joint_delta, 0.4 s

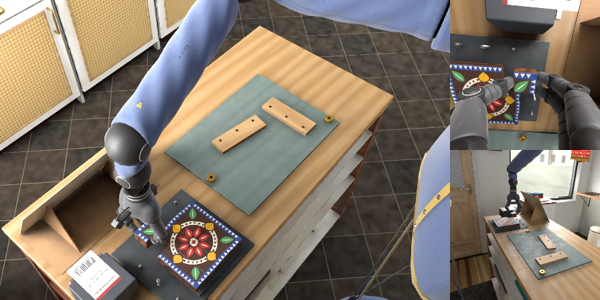R joints 91 7 -114 86 -66 2 -169, 761 105 87, 1 1 -100, 93 -36 1, 39, tips 0 -32 176, 15 30 178, -15 30 178. Torso joints 856. Base. Camera 396 609 1189, 18 -58 -79, -95 -31 1

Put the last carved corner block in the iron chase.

R480494488482515488490485t500514496i500490497m500488497 B500500500
